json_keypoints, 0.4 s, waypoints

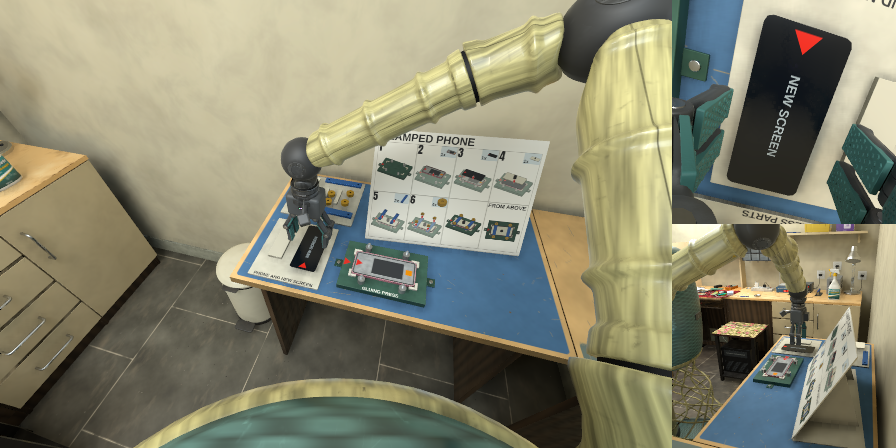R 635 68 65, 0 0 -100, 29 96 -1, 81. Base. Head 0 46. Camera 131 0 622, 70 0 -72, 0 -100 0
{"arm": {"points": [635.4, 68.8, 184.6, 620.7, 19.9, 64.8, 649.5, 116.7, 64.3]}, "base": [0.0, 0.0, 0.000], "head": [0.000, 0.798]}

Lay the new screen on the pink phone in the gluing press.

{"arm": {"points": [633.8, 68.0, 146.8, 619.0, 19.2, 27.0, 647.9, 115.9, 26.6]}}
